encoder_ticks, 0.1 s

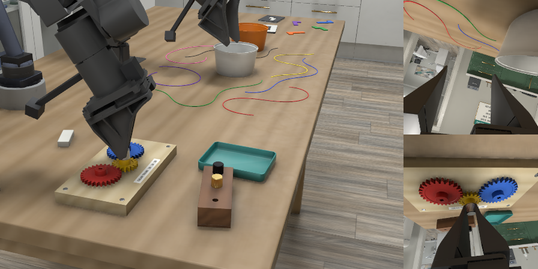R joints 18 -8 132 27 90 0, 348 -206 47, 47 15 -87, -31 95 0, 15. L joints -4 -33 148 10 83 3, 358 297 103, 82 -7 -57, 0 99 -12, 75. Camera 708 -827 394, -32 85 -41, 94 35 2
2253,1955,3547,2351,3072,2046,15,2001,1671,3733,2160,2988,2086,75

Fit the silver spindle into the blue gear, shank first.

2253,1954,3537,2364,3072,2046,5,2001,1671,3733,2160,2988,2086,75
